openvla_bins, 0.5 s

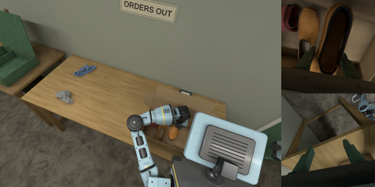R 812 388 902, -34 41 85, -57 63 -53, 70. L 255 247 1002, -6 61 79, 94 31 -16, 59. Base. Camera 1071, 6 -60 -79

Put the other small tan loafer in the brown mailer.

128 128 128 128 128 128 163 128 134 137 128 128 129 124 128 128 128
